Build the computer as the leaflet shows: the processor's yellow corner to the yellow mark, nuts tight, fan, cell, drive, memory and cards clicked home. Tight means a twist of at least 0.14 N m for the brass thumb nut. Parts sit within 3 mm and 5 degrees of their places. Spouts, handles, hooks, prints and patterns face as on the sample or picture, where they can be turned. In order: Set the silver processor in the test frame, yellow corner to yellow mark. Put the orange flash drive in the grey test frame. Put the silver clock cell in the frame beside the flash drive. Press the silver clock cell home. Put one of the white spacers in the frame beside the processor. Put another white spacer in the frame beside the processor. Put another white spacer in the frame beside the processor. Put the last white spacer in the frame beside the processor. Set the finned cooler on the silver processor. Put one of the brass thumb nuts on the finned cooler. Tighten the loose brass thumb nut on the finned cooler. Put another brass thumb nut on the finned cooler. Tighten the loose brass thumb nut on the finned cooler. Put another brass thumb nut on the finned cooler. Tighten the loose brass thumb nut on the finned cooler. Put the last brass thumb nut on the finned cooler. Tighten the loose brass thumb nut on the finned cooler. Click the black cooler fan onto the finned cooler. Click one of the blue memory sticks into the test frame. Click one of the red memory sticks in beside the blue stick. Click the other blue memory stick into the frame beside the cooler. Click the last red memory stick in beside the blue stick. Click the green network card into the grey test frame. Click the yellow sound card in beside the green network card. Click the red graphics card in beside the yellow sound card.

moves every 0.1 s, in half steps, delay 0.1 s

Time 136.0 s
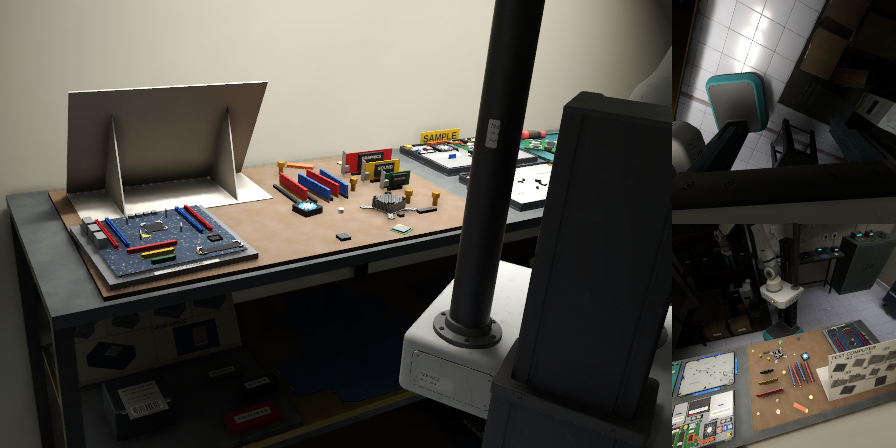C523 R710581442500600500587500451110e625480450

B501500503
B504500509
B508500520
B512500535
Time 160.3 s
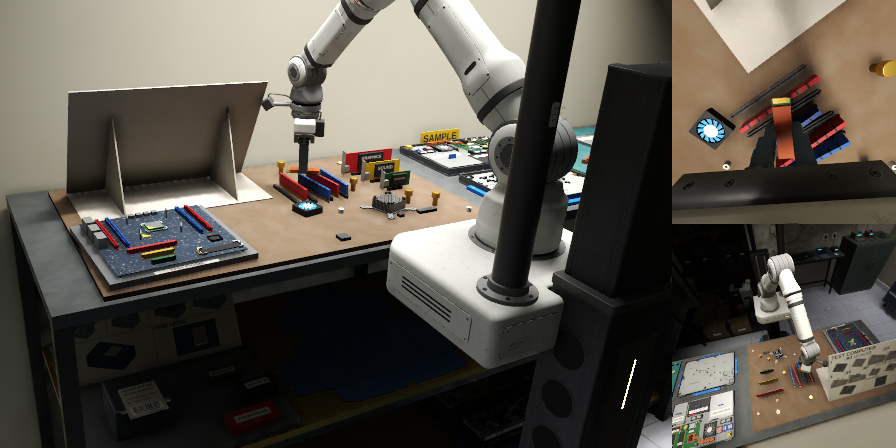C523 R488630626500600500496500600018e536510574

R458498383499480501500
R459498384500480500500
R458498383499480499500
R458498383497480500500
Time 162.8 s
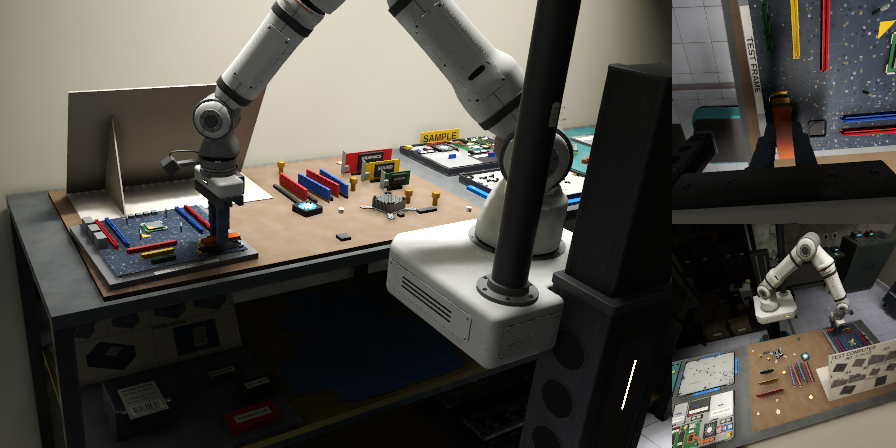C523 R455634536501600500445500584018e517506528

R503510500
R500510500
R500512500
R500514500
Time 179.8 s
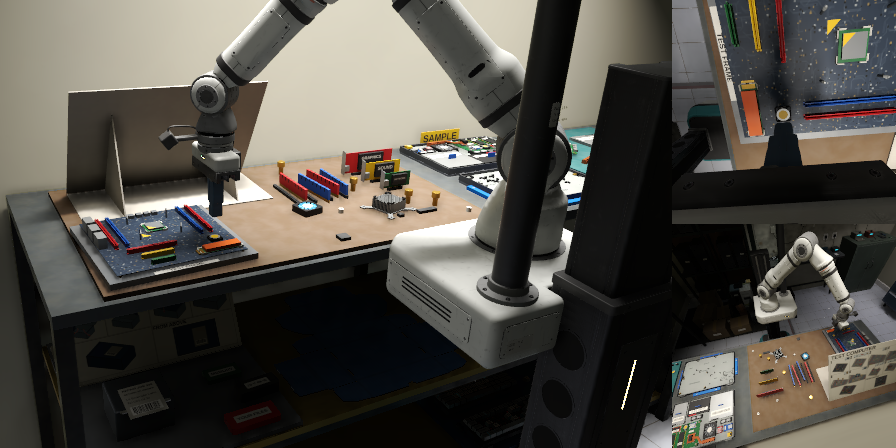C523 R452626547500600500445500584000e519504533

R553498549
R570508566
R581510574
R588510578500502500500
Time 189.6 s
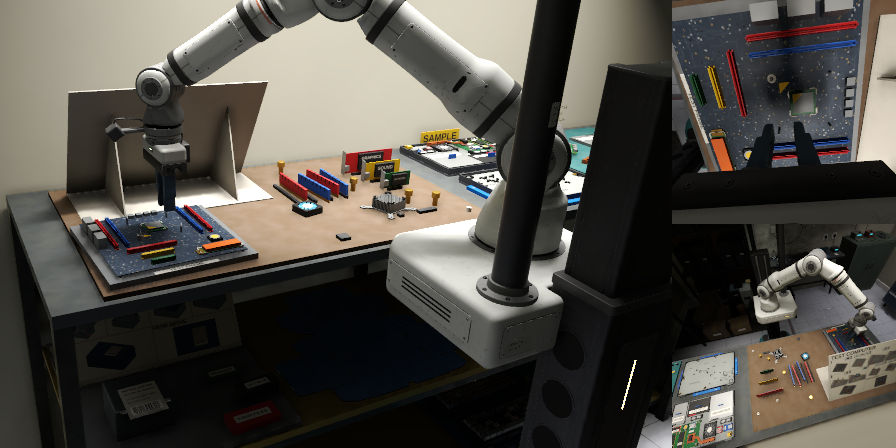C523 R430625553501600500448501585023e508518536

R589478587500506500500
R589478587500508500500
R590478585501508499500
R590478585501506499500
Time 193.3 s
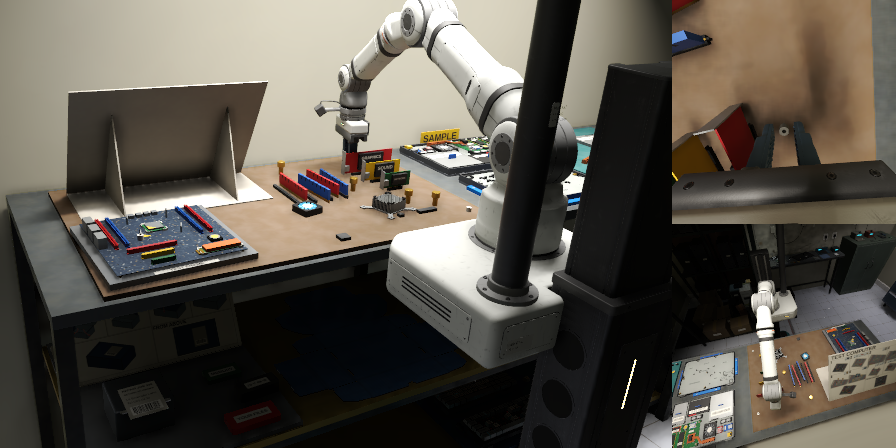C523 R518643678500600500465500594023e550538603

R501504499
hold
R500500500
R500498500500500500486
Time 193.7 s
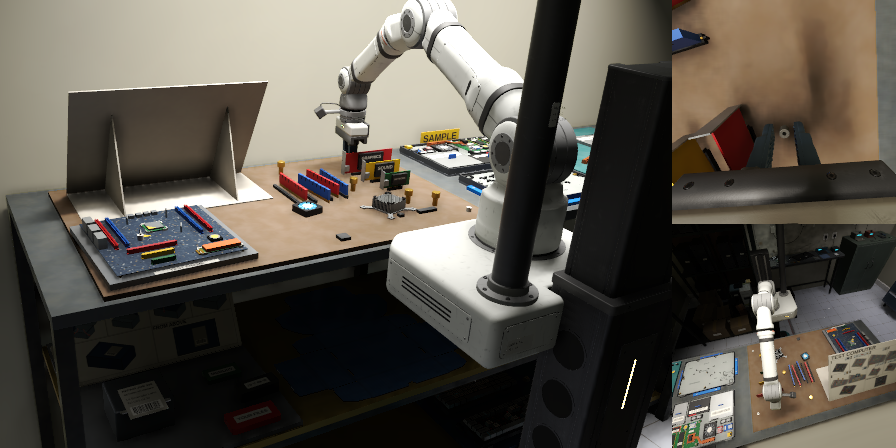C523 R518644678500600500465500594023e550539604

hold
hold
R500500500
hold
hold
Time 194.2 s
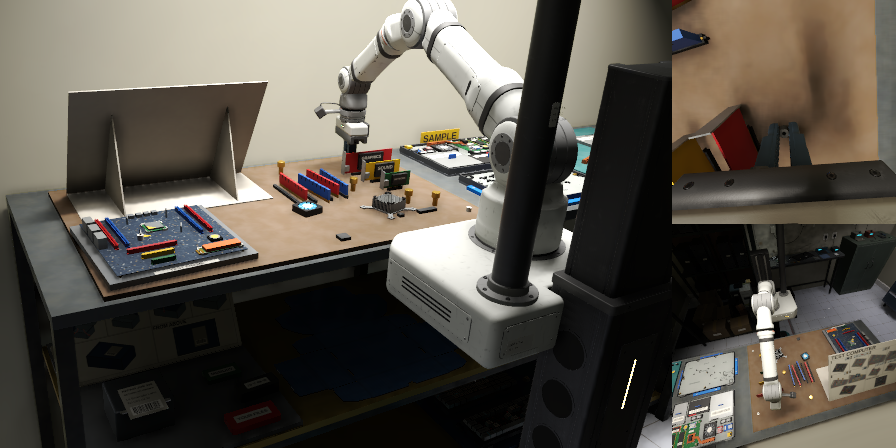C523 R518644678500600500465500594010e550539603

R500500500500500500497
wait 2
R500488500
R500470500
R501442499
R500420494
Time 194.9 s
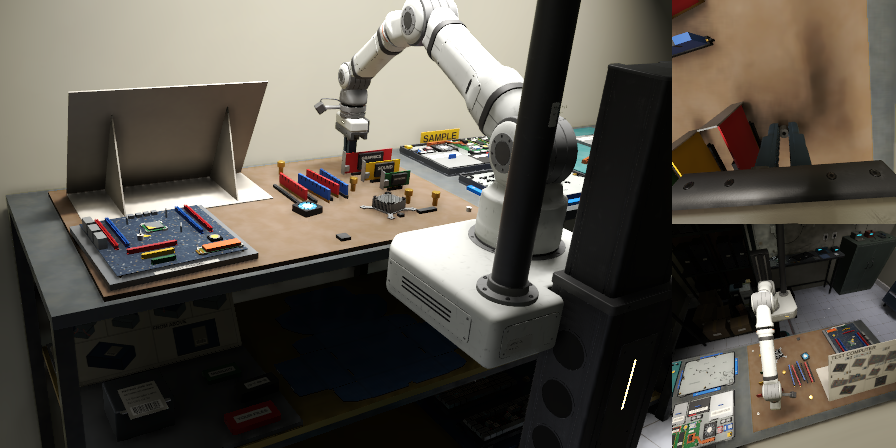C523 R518640678500600500465500594010e551537603

R494414483
R486422466
R475442439500502500500
R467460414
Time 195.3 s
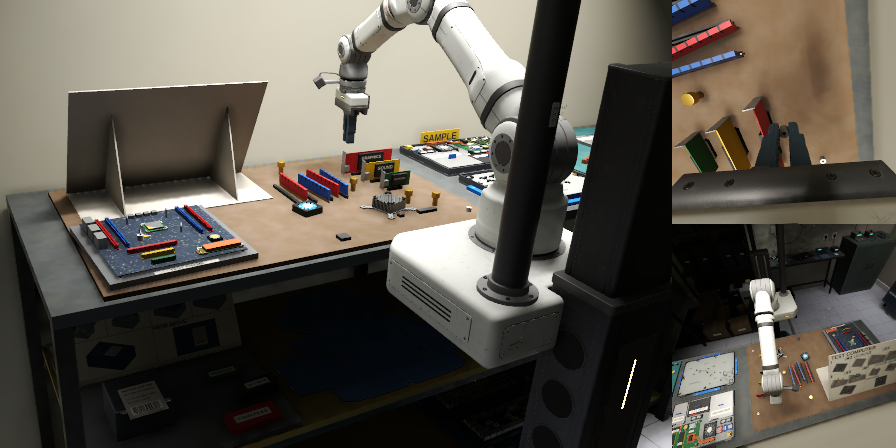C523 R516622673500600500465500594010e552526597

R458472397
R455476389499502499500
R454478385
R454478385
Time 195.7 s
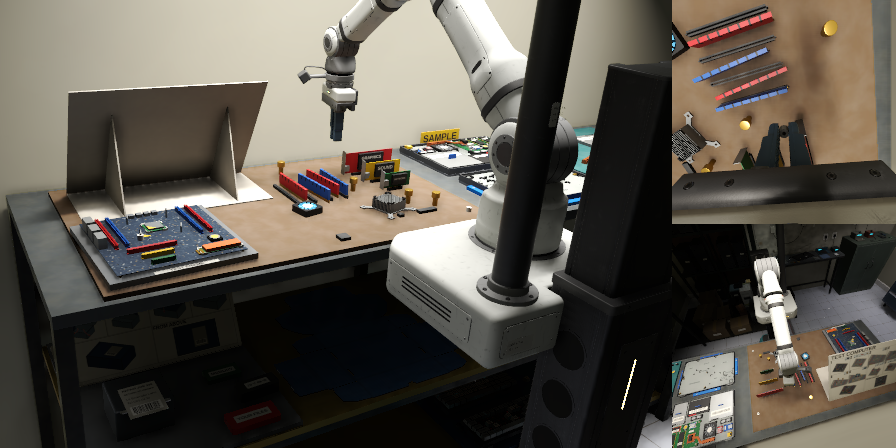C523 R507616651500600500467500594010e549511584

R454478385499502501500
R454478387
R447482392500502500500
R440488396
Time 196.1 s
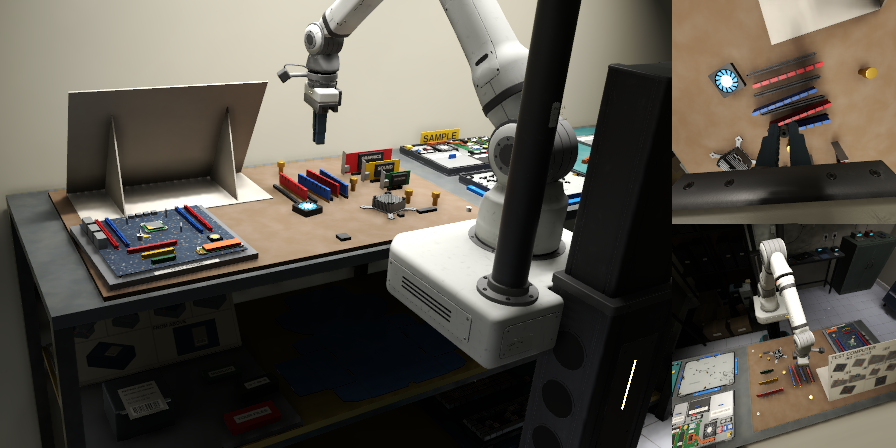C523 R496612627500600500468500595010e546501569

R426498407499502501500
R416506417497504500500
R406514425
R399518429500504500500
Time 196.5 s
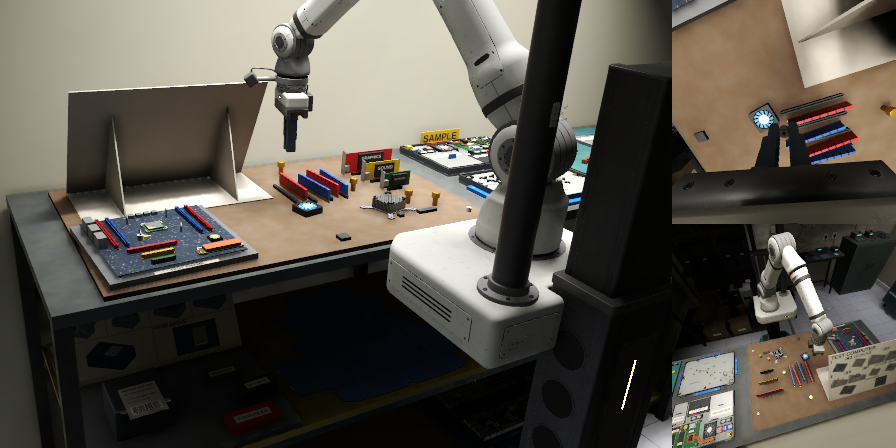C523 R479612607501600500470500595010e540498559

R397520430
R399518432499504501500
R397518430499504501500
R397520430499504501500
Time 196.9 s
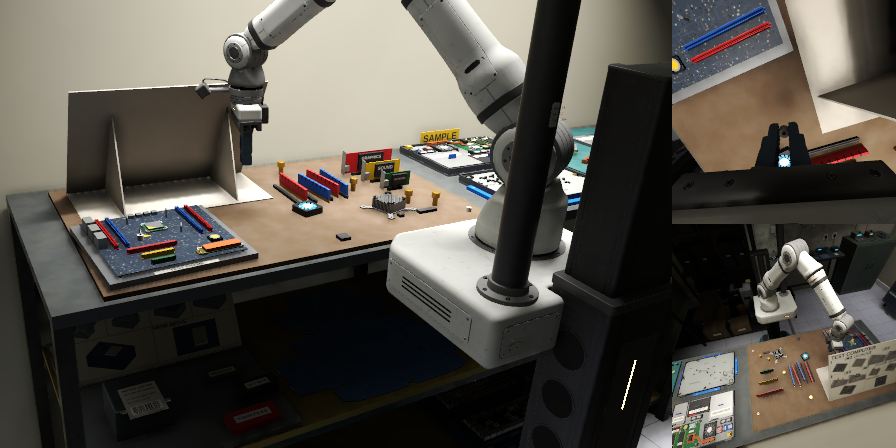C523 R457616592501600500473500596010e527505554

R397520430499504501500
R399518432
R406518436501504501500
R416522443
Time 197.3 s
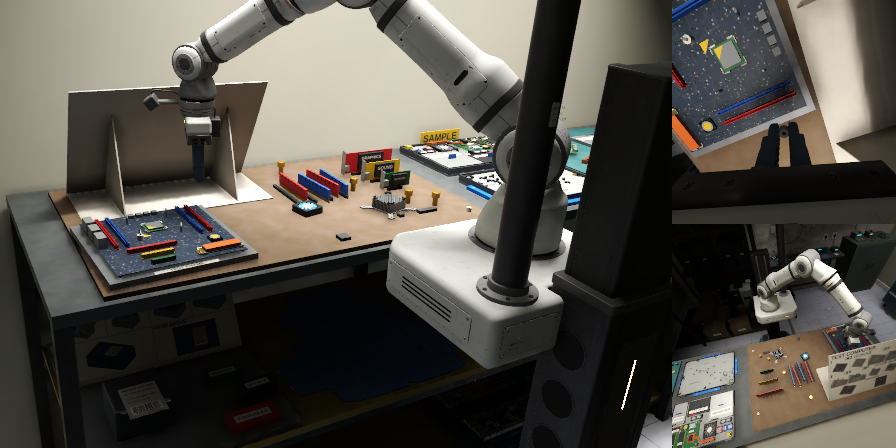C523 R435620577501600500475500597010e513516548

R436526457499502501500
R459530474499502501500
R481532487
R494532494
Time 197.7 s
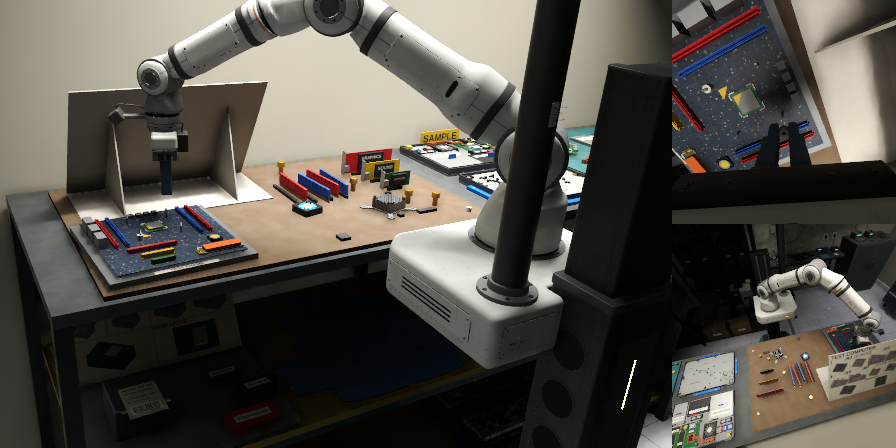C523 R423626569501600500477500597010e504527544

R499526499
R500516500
hold
hold
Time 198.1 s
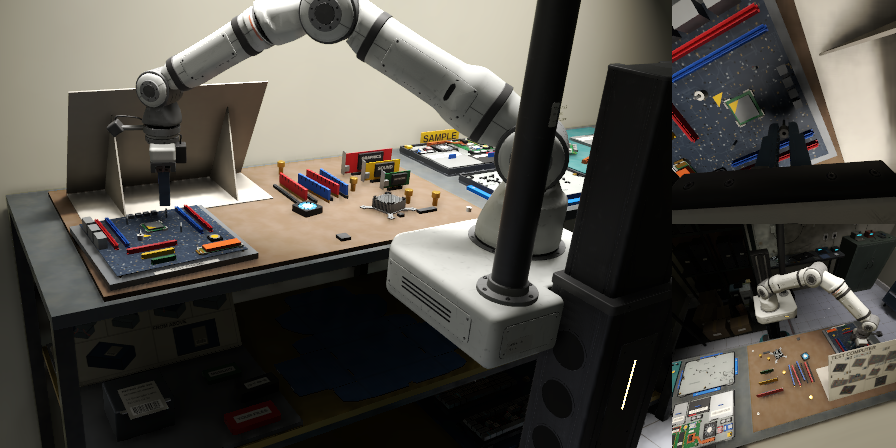C523 R423631569500600500477500597010e502530544

hold
R500502500
R500506500
R500510500
R500514500
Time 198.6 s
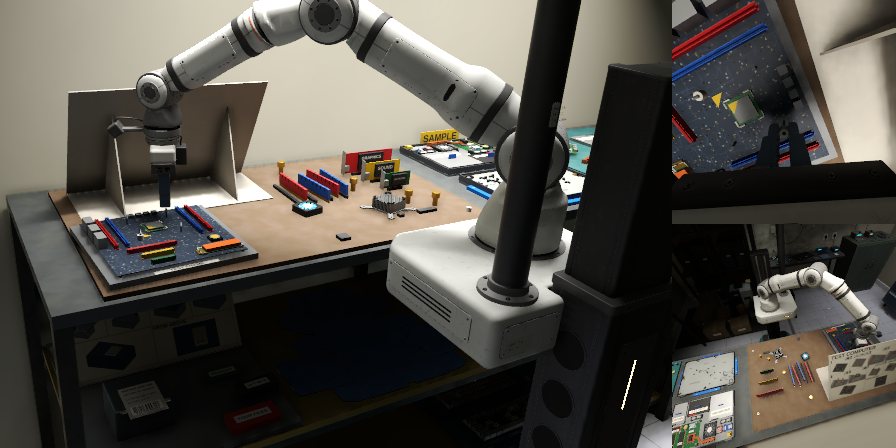C523 R423632569500600500477500597010e502530545

R501516499
R501514499
R500514500
R500514500
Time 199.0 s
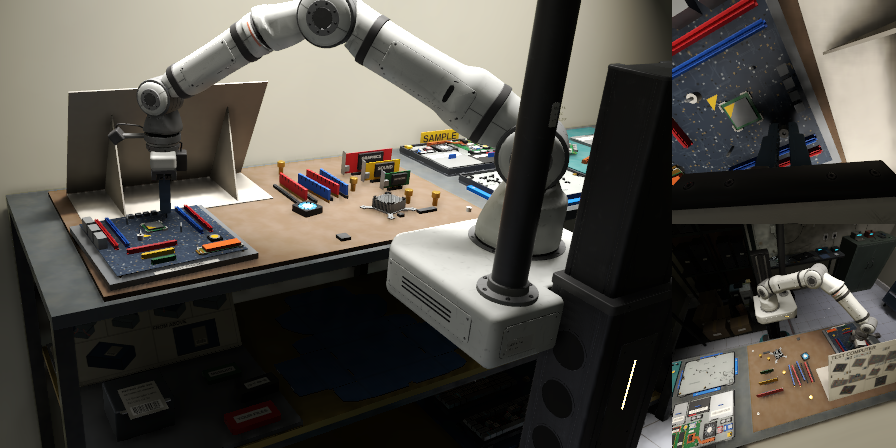C523 R423635569500600500477500597010e501531545

R500512500
R500510500
R500508500
hold
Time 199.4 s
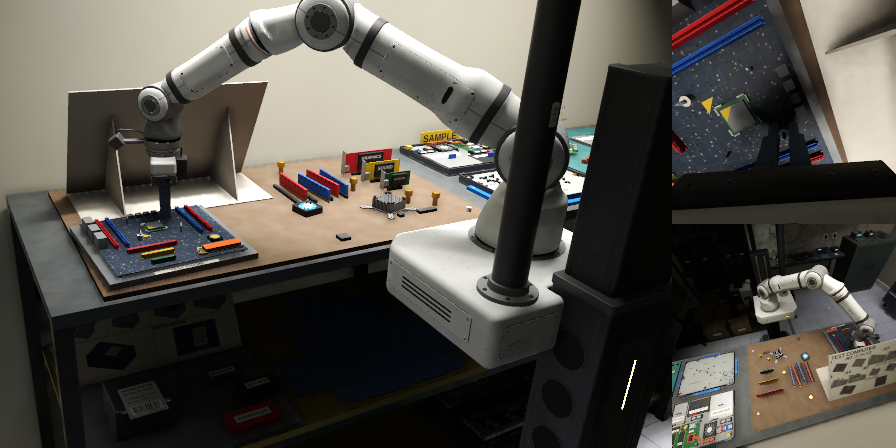C523 R423638569500600500477500597010e501533545

hold
R500502500500500500509
hold
hold
hold
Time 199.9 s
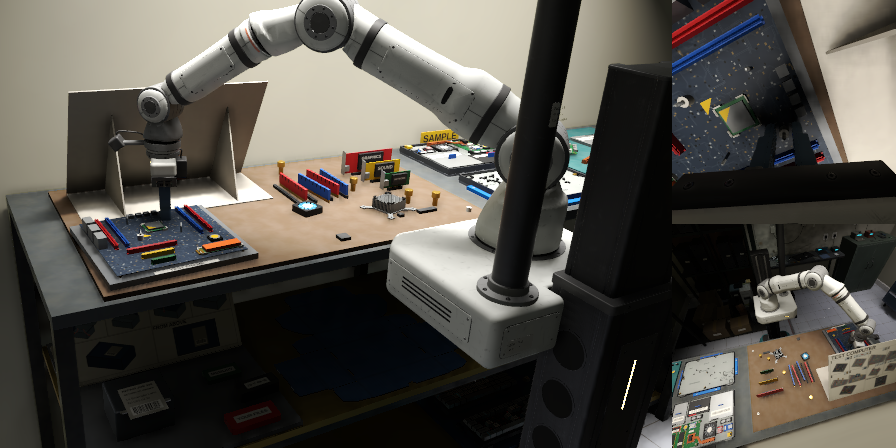C523 R423639569500600500477500597019e500533545

R501496499
R500486500
R503474500
R513466504
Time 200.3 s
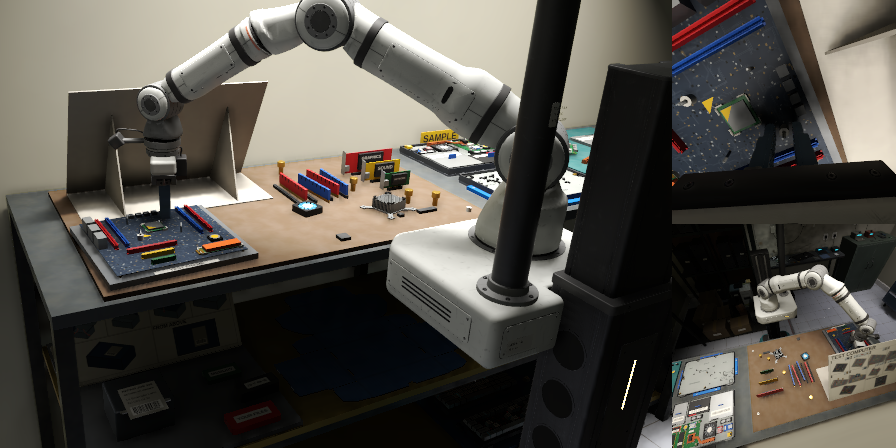C523 R423637569500600500477500597019e501533545

R527468507500500500504
R552480515
R577492522
R599498530
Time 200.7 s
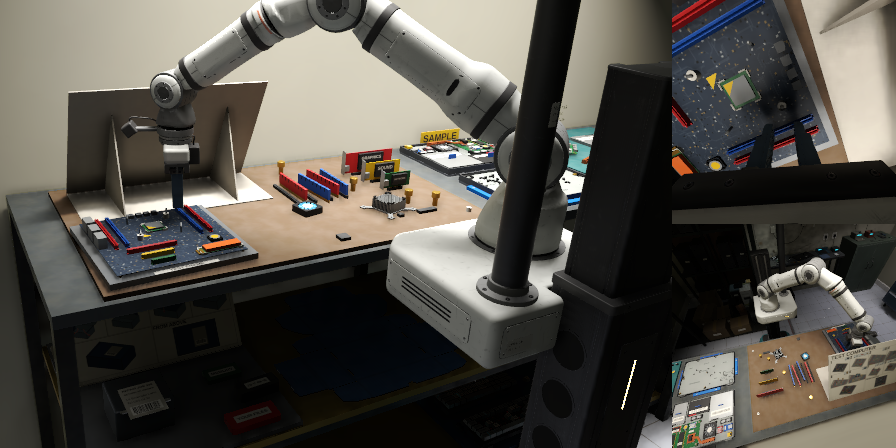C523 R431632571500600500477500597023e505525545

R613498533
R621498534
R622498536
R619500536
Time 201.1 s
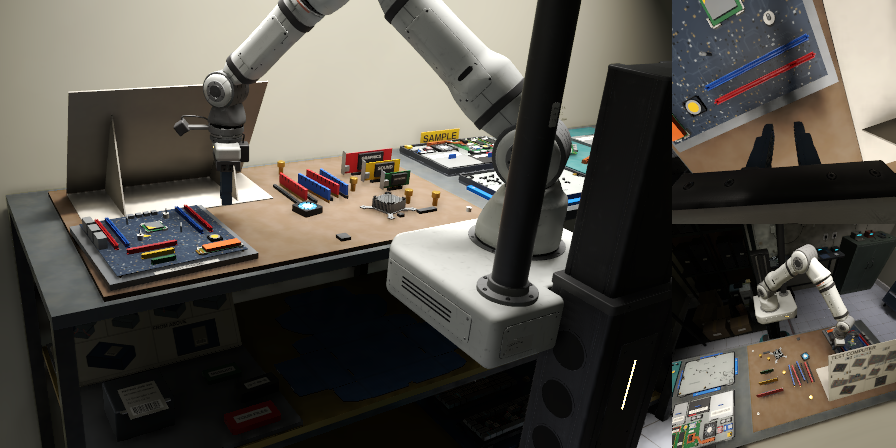C523 R455631578499600500477500597023e517511549

R619500536500502497500
R621500534
R621500534500502500500
R621500534
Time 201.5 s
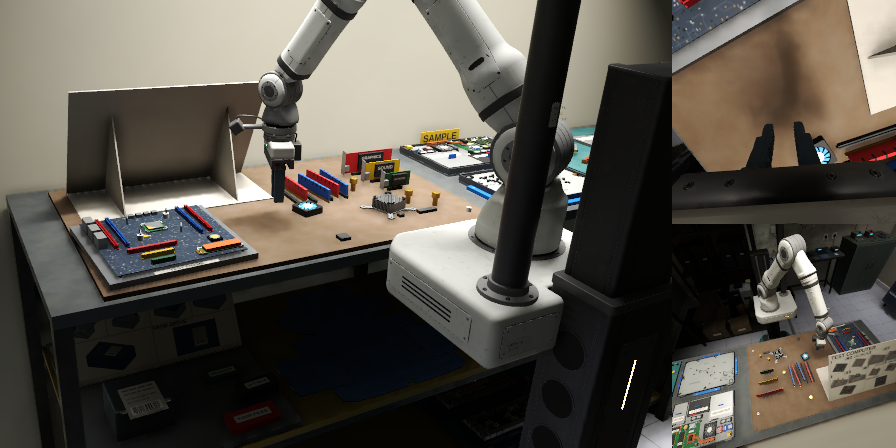C523 R481631585500600500478500598023e530501553

R619498536
R619498536
R619500536
R622500536
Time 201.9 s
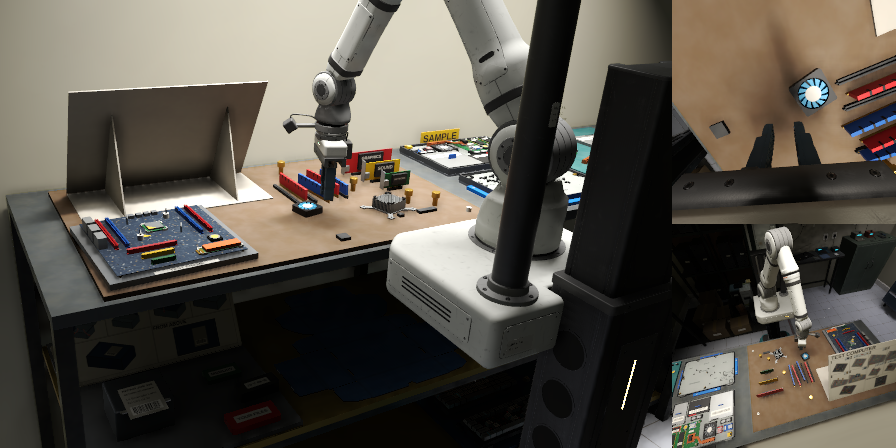C523 R507631593499600499479500598023e544495557

R619500536501502499500
R619500536
R619498536
R621498537
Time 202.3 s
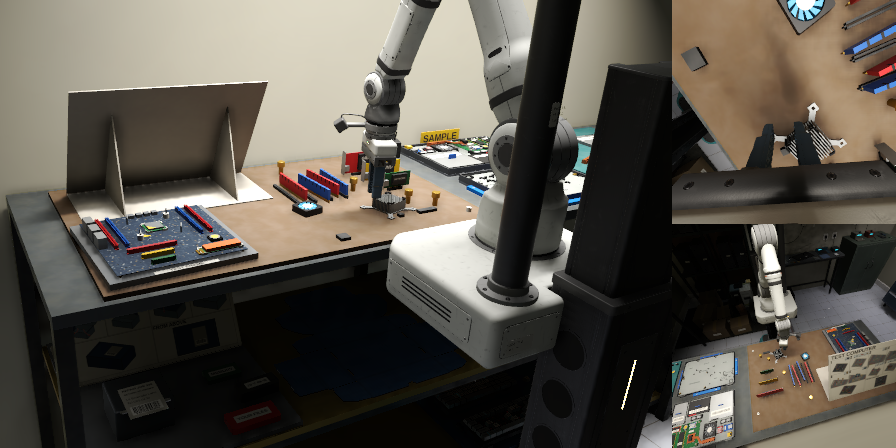C523 R533631600499600500479500598023e557491561

R621500537
R621500537500502497500
R621500537
R618498537
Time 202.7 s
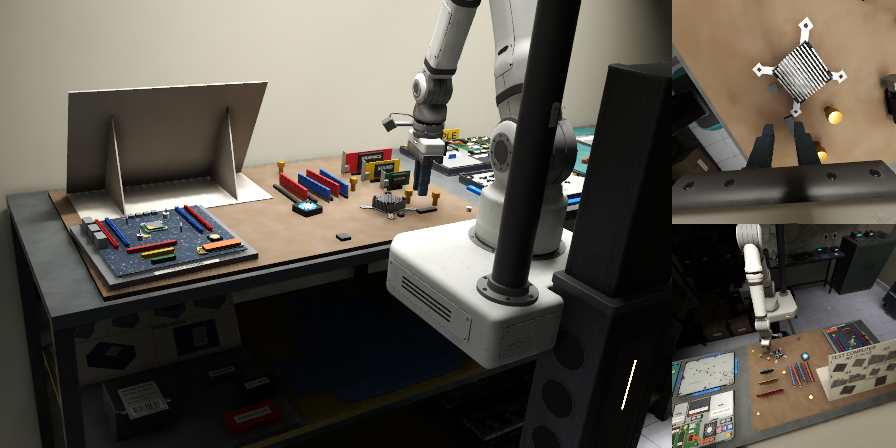C523 R559631607499600500480500598023e571490565

R614500536
R596502530
R577506525
R548514516
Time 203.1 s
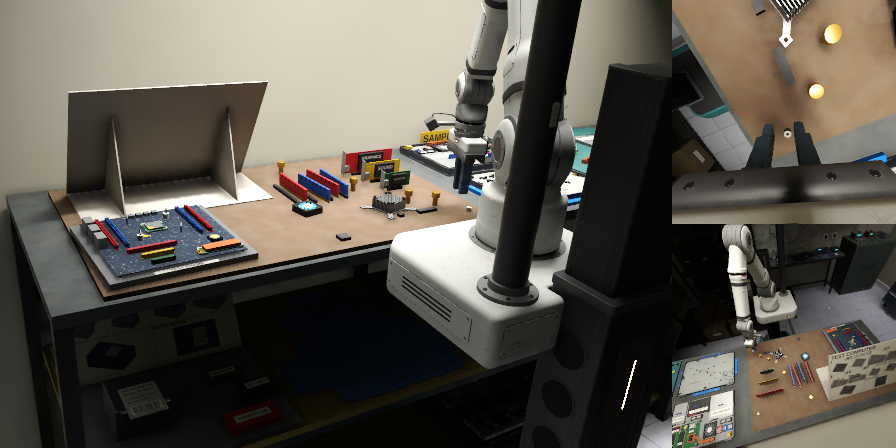C523 R582631614499600500480500598023e583490568

R524524510
R507524504
R503516503
R500508500
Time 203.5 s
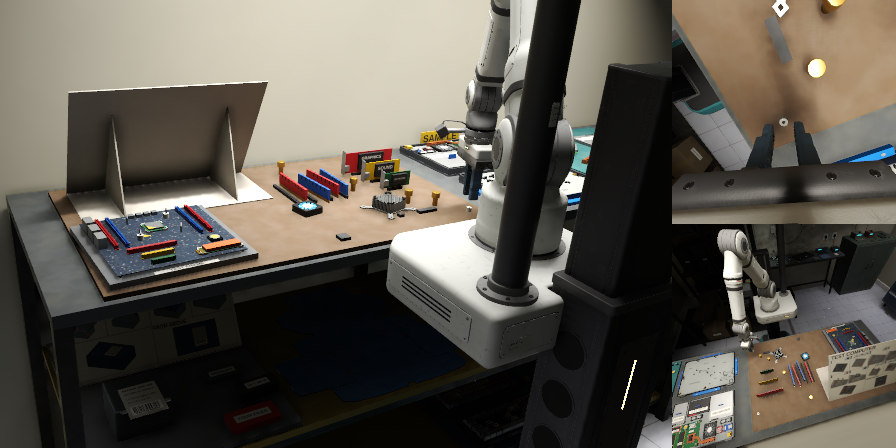C523 R587636615500600500480500598023e587493573

R500502500
R500500500
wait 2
R500506500
R500514500
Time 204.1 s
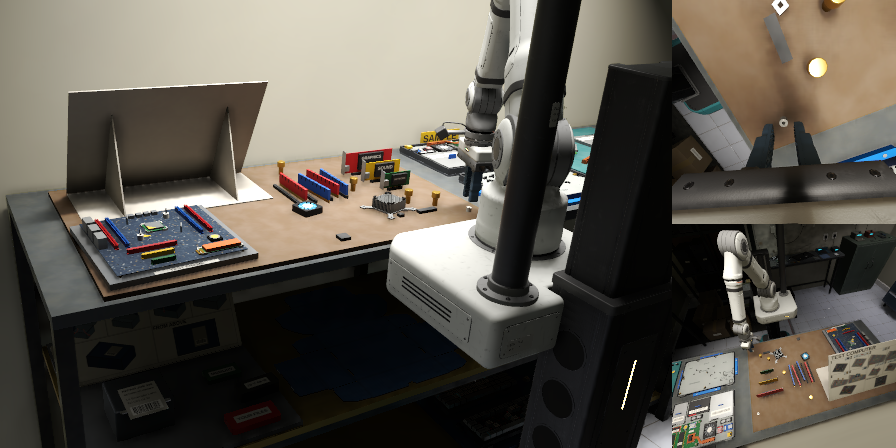C523 R587636615500600500480500598023e587493574

R500524500
R501530501500502500500
R503524500
R501514499
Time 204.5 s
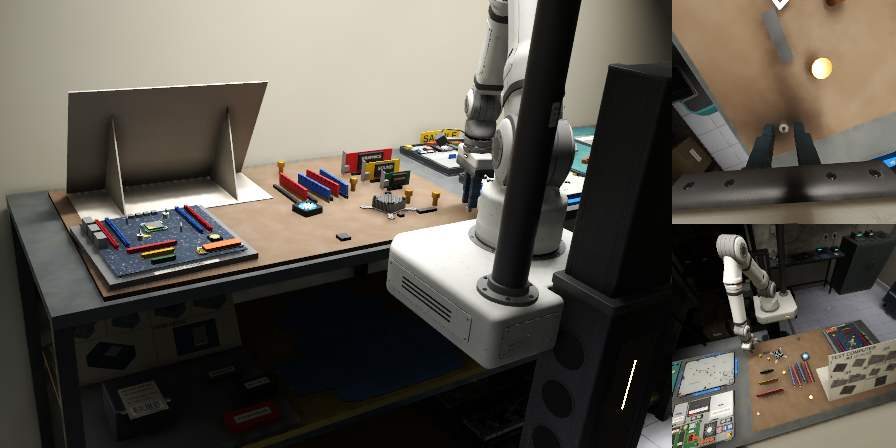C523 R587641615500600500481500598023e587496578

R500508497
R500504500
hold
R500500500501500501485
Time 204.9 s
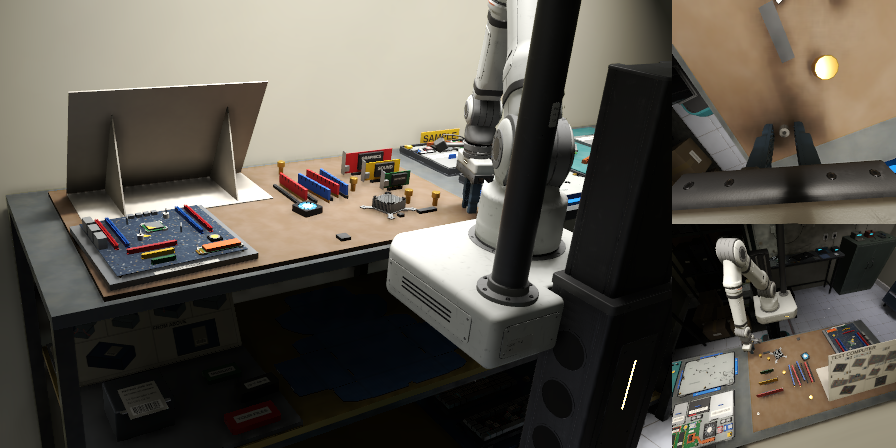C523 R587643615500600500481500598023e587498580

hold
R500498500500500500500
hold
hold
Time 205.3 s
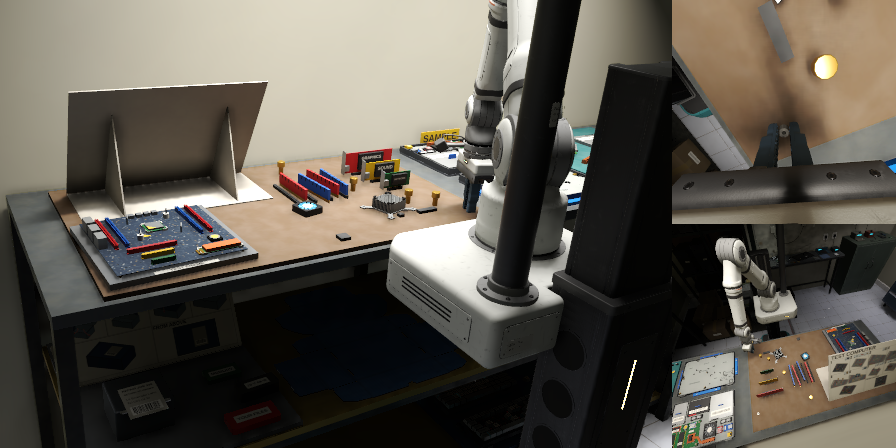C523 R587643615500600500481500598011e587498580

R500500500
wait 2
R500488500
R499474499
R494458497
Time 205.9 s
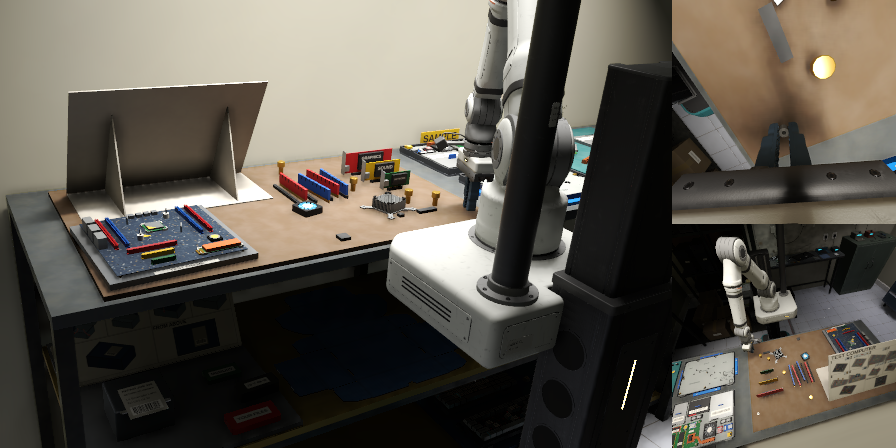C523 R587641615500600500481500598010e587497579

R484452493
R462464488
R436480479500502500500
R411492471
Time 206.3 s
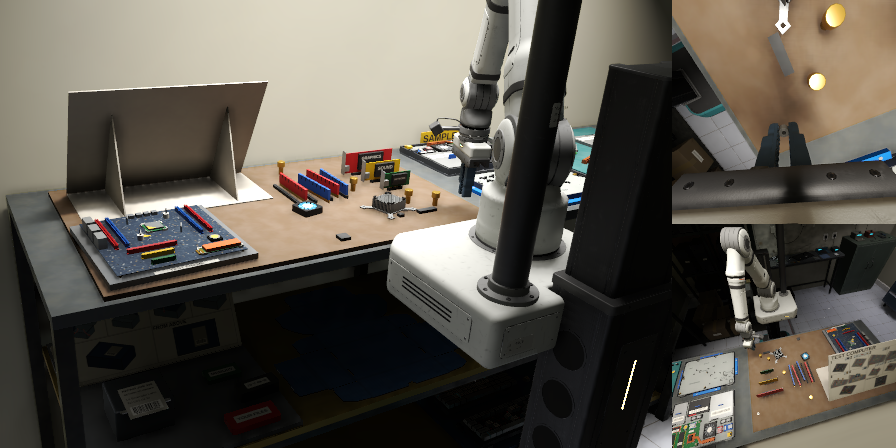C523 R581633613500600500481500598010e585492571

R394494466500502500500
R386494462500502500500
R384494462
R381496462499502501500
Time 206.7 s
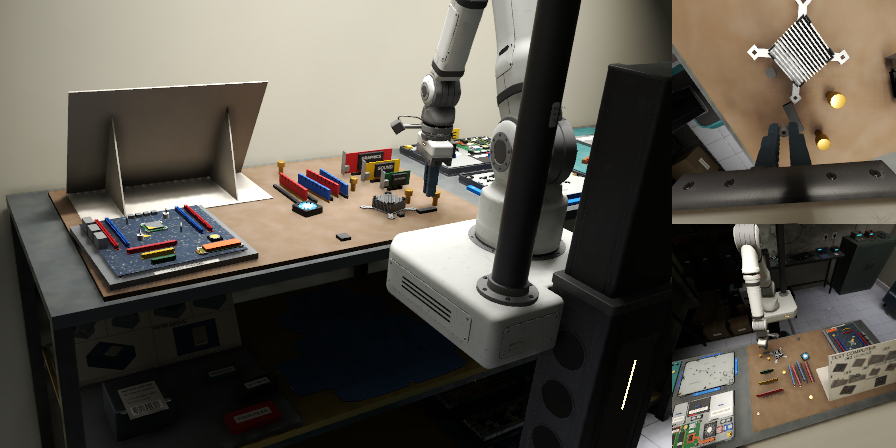C523 R558632606501600501483500599010e573490566

R381496462499504501500
R381496462
R381496462500502503500
R381494462500502503500
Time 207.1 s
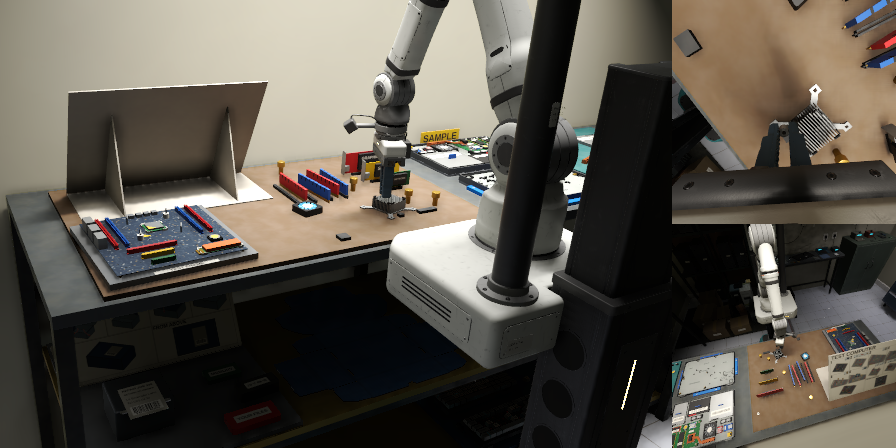C523 R533631598501600500485500599010e560490561

R381494462499504501500
R381494462
R381496462499502501500
R379496463
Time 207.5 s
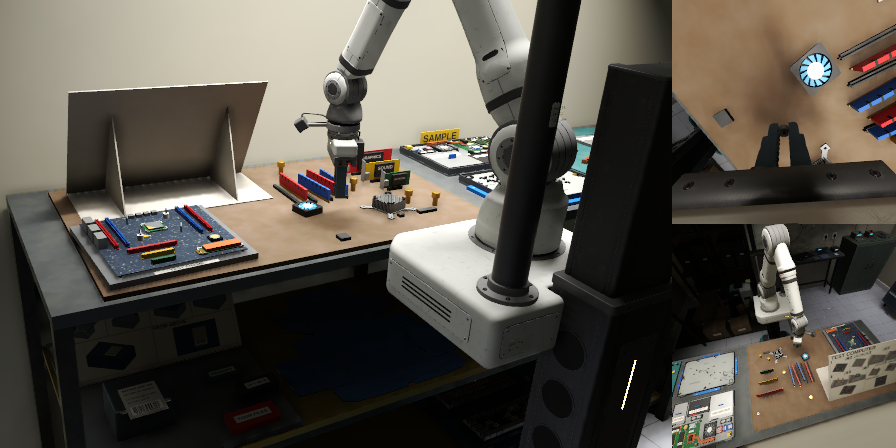C523 R507630590501600500487500599010e547493556

R381496464499502501500
R382494463499504501500
R381494462
R381494462501502501500
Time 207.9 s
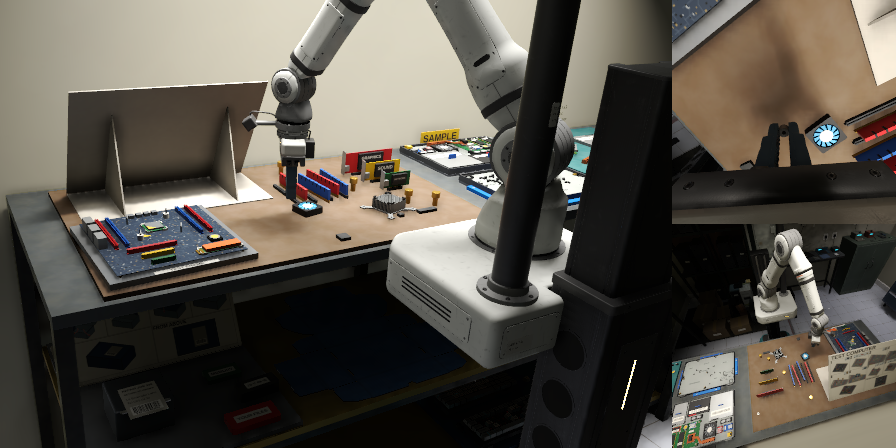C523 R482629582501600500489500599010e535498551

R381494462501502501500
R382494463499502501500
R382496463499504501500
R382496463
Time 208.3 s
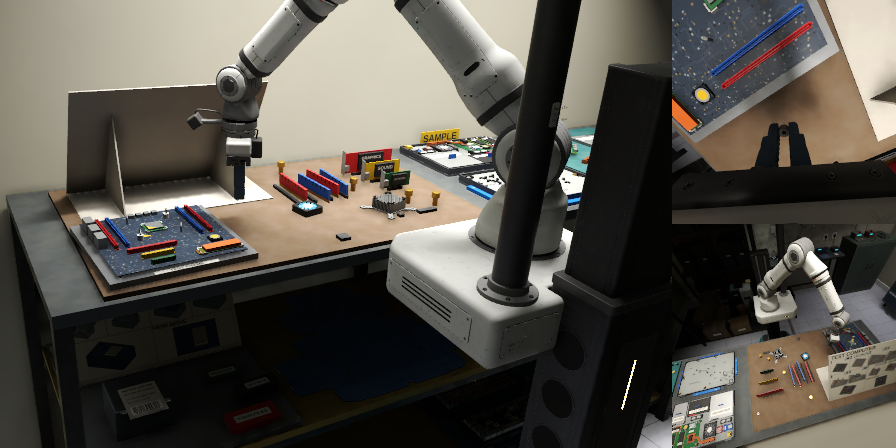C523 R456627574501600500491500600010e522506547

R384494462
R384494462499502501500
R382494463499504501500
R385496463
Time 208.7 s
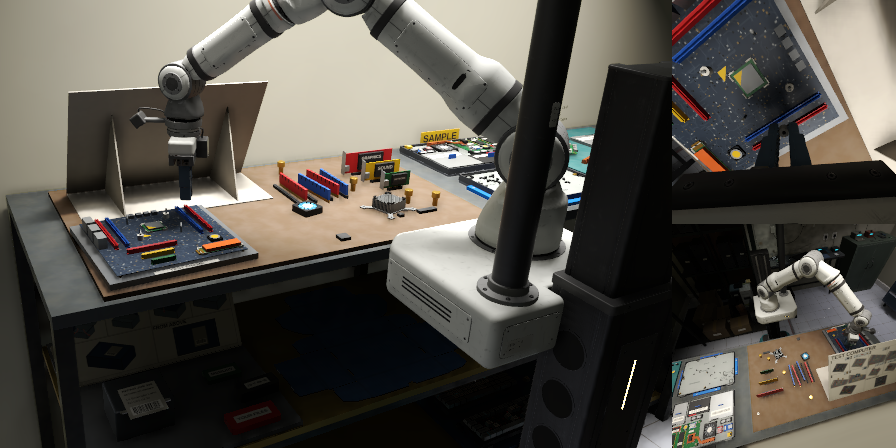C523 R431626566501600500493500600010e509518543

R392496464501502501500
R412500473
R435506481500502503500
R463514489
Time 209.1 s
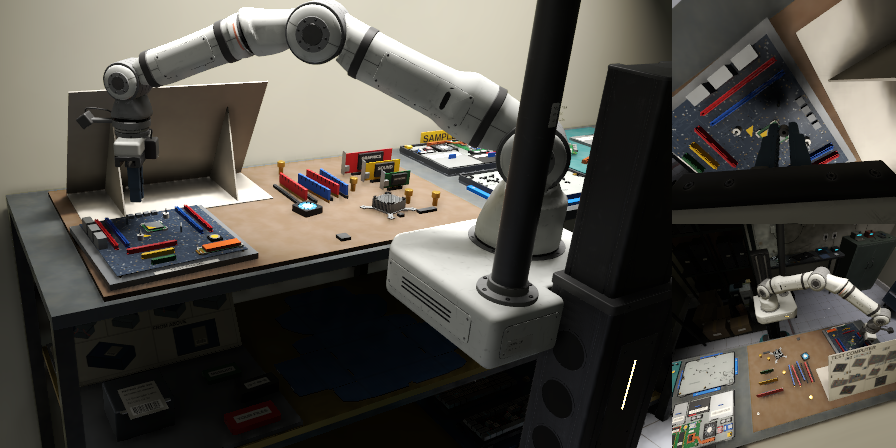C523 R410627559501600500494500600010e497537540

R484520496
R494518500
R497514500
R500508500
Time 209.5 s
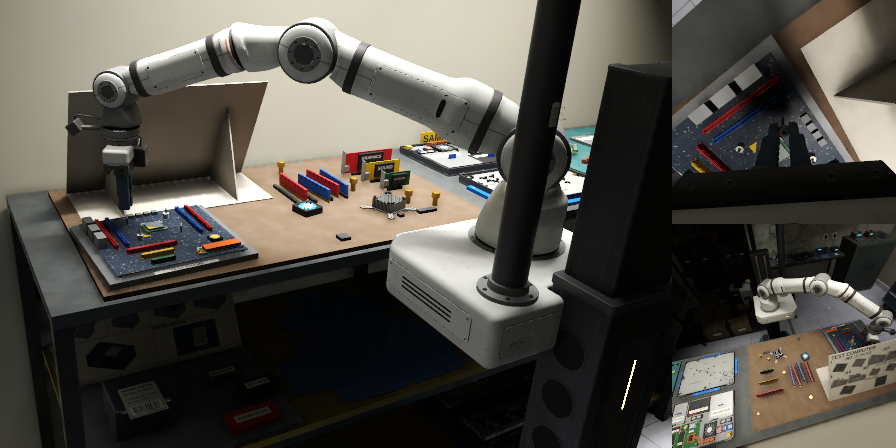C523 R406630558500600500495500600010e494545539

hold
hold
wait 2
R500502500
R501506499
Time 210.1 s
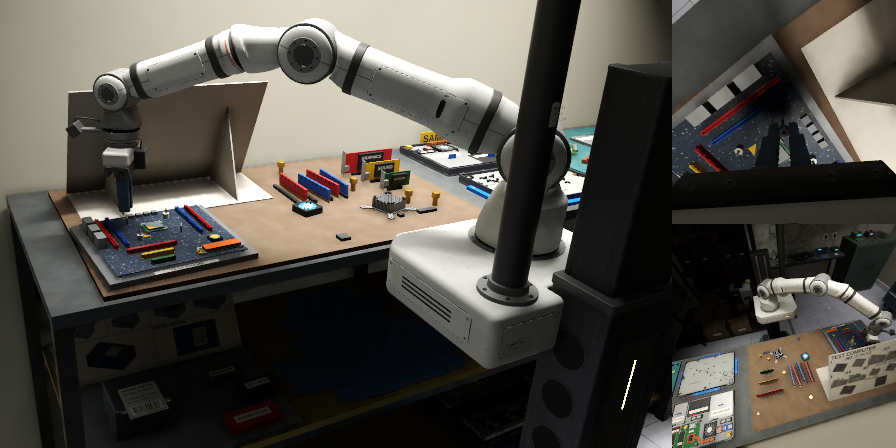C523 R406631558500600500495500600010e494546539

R501510499
R501512499
R501514499
R500516500
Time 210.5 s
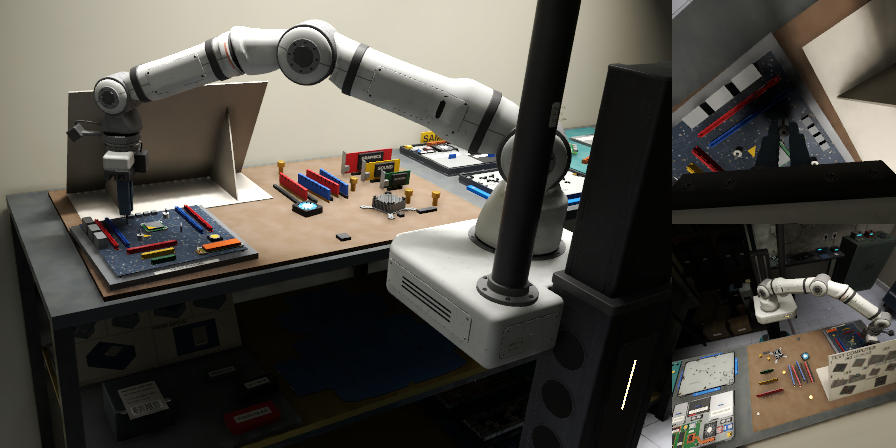C523 R406633558500600500495500600010e493546539

R500516500
R500516500
R500514500
R500512500
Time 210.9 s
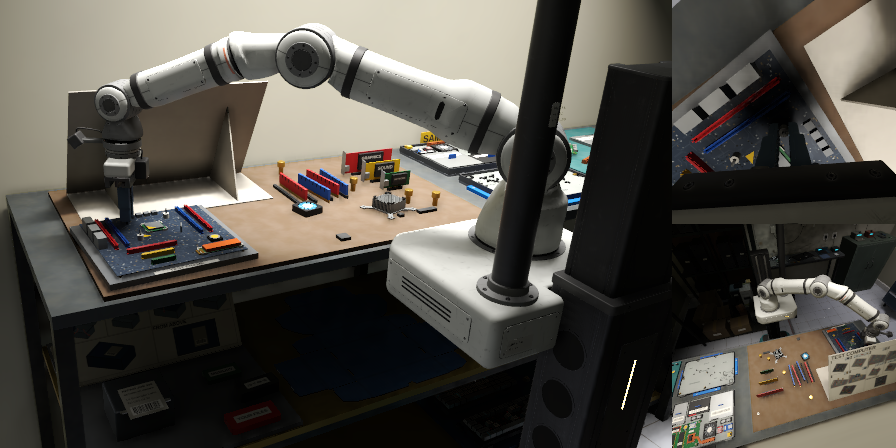C523 R406637558500600500495500600010e493548539

R500506500
hold
R500500500
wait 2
R500500500500500500508
hold
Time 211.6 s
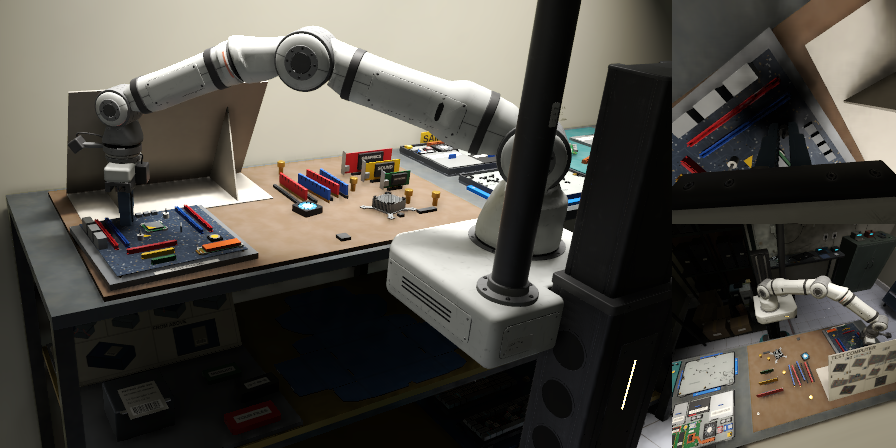C523 R406638558500600500495500600010e493549539

hold
hold
hold
hold
R500492500
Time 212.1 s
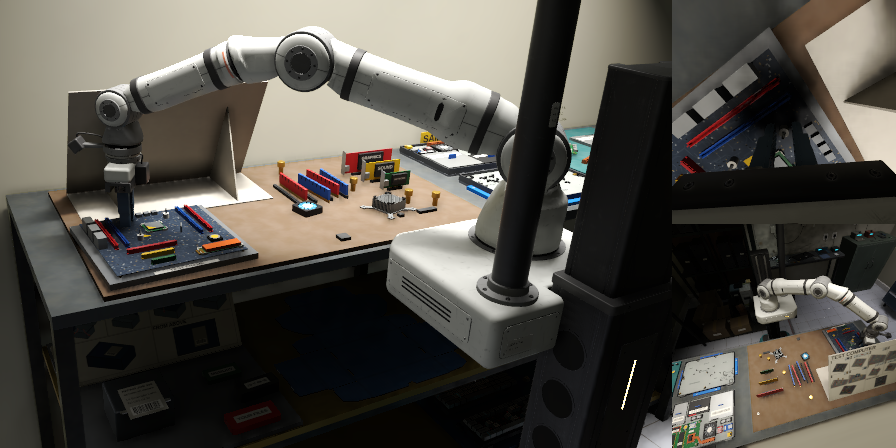C523 R406638558500600500495500600018e493549539

R500480500
R506462503
R513450507
R530452518500500500504
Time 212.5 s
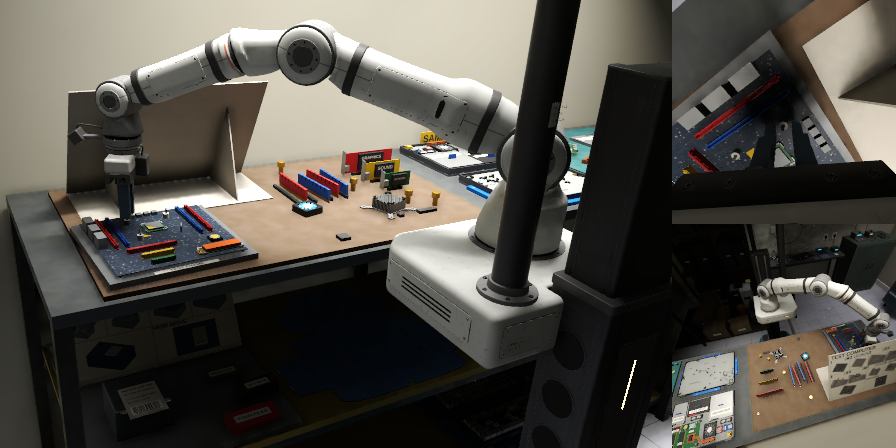C523 R407633558500600500495500600018e493546539

R553468532
R578478546
R597482558
R608480567
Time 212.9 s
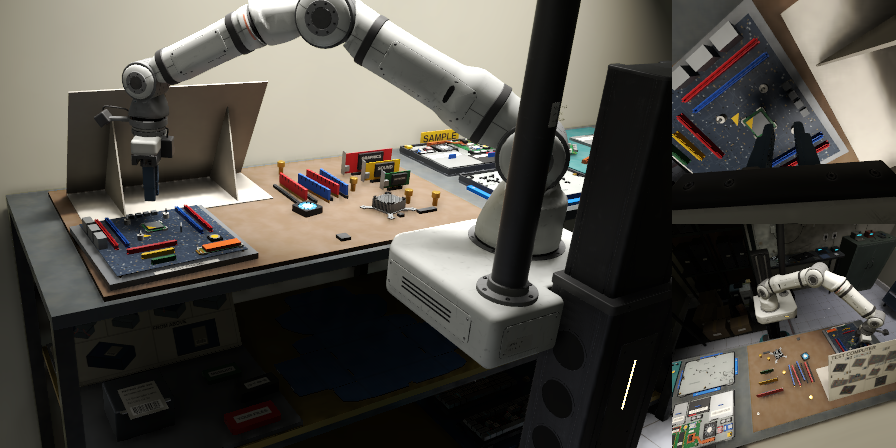C523 R420626566499600500495500600022e501531542

R611480570
R610480568
R611482567500502497500
R611482567
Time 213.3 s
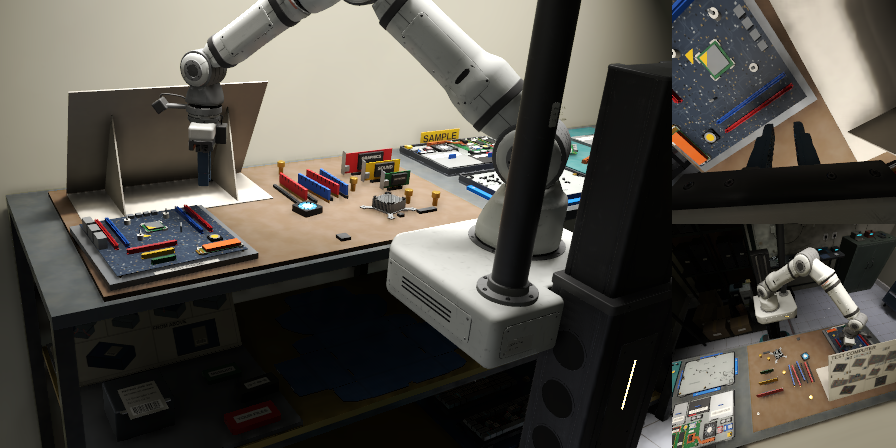C523 R444622581499600500495500600022e515514549

R610480568
R608480570
R607482571
R601488574
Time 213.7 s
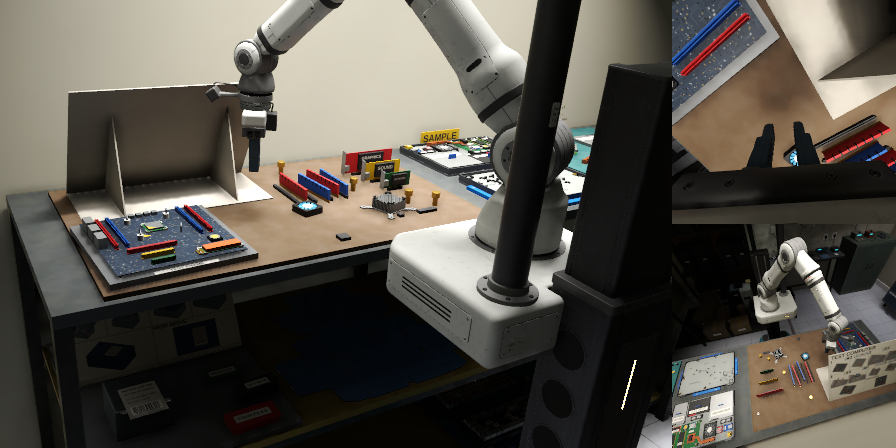C523 R467618596500600500495500600022e529504554

R591494584
R582500594
R572508604501502499500
R566512610
